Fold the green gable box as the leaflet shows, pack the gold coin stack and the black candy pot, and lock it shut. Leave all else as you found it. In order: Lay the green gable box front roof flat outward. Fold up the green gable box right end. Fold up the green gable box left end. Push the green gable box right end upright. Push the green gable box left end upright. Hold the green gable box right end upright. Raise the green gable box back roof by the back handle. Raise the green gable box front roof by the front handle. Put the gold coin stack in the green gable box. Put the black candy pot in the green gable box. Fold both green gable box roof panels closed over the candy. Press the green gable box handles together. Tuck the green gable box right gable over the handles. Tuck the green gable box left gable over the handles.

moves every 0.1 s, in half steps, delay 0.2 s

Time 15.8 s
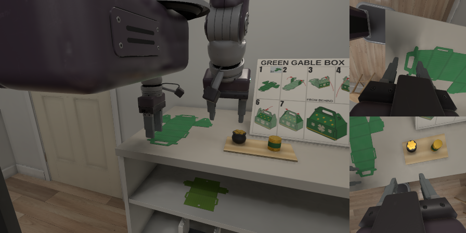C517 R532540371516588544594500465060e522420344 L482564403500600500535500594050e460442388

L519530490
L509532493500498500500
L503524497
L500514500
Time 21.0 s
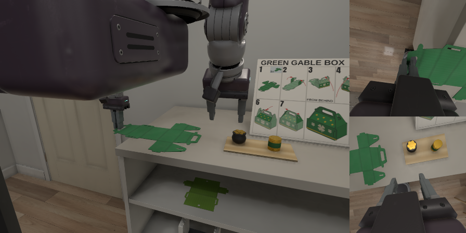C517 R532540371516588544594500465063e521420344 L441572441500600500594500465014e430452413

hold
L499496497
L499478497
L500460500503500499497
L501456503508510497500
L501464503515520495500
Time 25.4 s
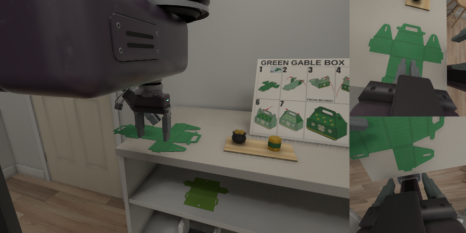C517 R483560386500600500594500465075e485434378 L483561425560577477465500406014e439451419

hold
hold
R498518495500500500468 L501524498
R497538492 L503546499
R498548495 L503540499
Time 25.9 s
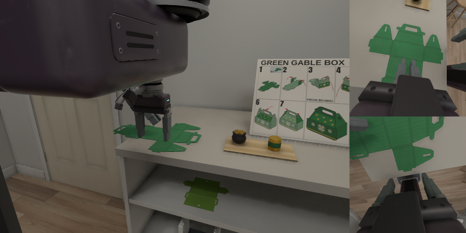C517 R483560386500600500594500465074e485434378 L483562425560577477465500406014e439451419

R499544497 L501522498
R500530496 L499514497
R499514497 L500512496
R501508498 L499506497
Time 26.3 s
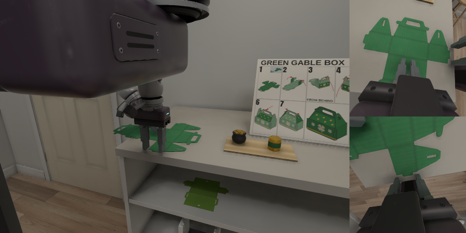C517 R483570386500600499594500465043e485443377 L484569425560577477465500406014e439458420

R500508500
R500506500500502500500
R500502500
hold
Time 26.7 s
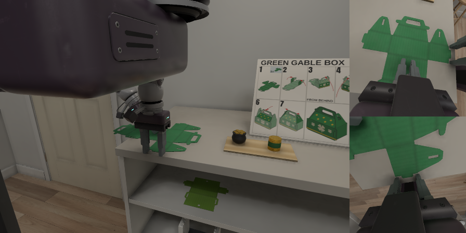C517 R483572385500600500594500465043e485446377 L484570425560576477465500406014e439460420

hold
hold
R501500503500500500494
hold
R500500500500500500494
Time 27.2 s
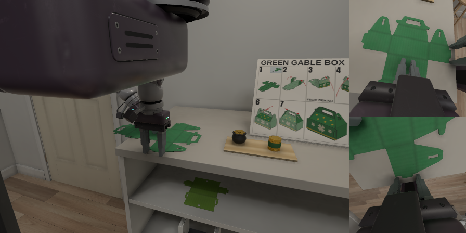C517 R483572385500600500593500464041e485446377 L484570425561576477465500406014e439460420

hold
R499500497500500500494
hold
hold
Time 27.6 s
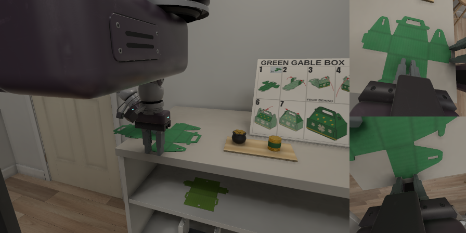C517 R483572386500600500593500464029e485446378 L484570425560576477465500406014e439460420

hold
R501476503500500500494
R501454507
R505446515
R510450523
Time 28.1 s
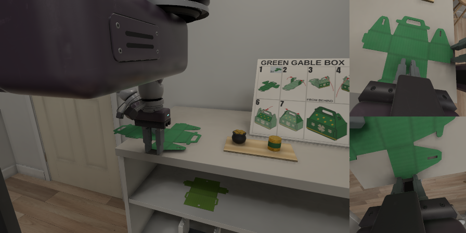C517 R483569386500600499593500464029e485444378 L484570425561576477465500406014e439460420

R513456531
R515462538
R515470543
R517478548
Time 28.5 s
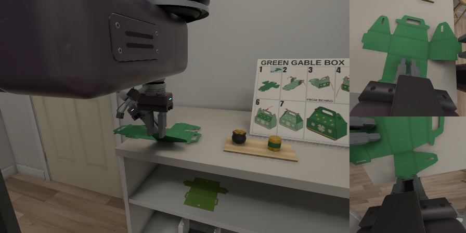C517 R485559391500600499593500464029e486434382 L484570425561576478465500406014e439460420

R516486545
R513494542
R512500539
R515506543
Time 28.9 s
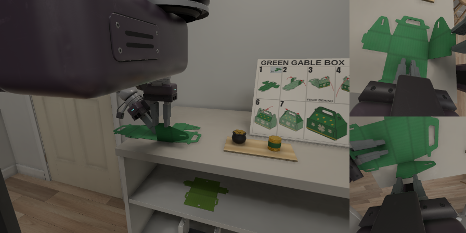C517 R489554400499600499593500464029e489428390 L484570425561576478465500406014e439460420

R519512549
R517522548
R516528545
R515536538
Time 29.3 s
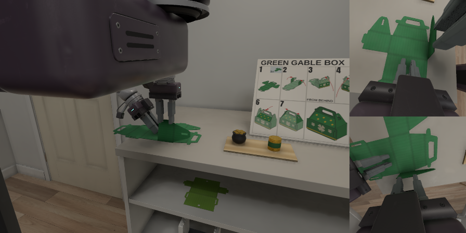C517 R492555409500600499593500464029e492430393 L484570425561576478465500406014e439460420

R513542533
R509548525
R506548517
R503532508
